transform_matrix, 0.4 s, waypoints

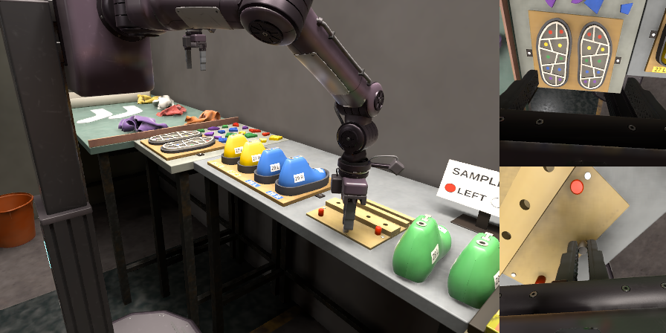R 410 -501 33, 0 0 -100, -70 -71 0, 12. L 482 357 328, 0 0 -100, 0 -100 0, 110. Base. Camera -178 -926 430, 55 76 -35, 81 -59 0
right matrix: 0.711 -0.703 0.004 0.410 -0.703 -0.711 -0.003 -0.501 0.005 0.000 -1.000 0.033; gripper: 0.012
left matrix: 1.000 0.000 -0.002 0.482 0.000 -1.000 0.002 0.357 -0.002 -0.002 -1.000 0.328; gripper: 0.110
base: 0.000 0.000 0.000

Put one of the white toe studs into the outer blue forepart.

right matrix: 0.892 -0.451 0.000 0.466 -0.451 -0.892 0.001 -0.401 0.000 -0.001 -1.000 0.128; gripper: 0.000
left matrix: 1.000 0.000 -0.001 0.482 0.000 -1.000 0.000 0.357 -0.001 0.000 -1.000 0.328
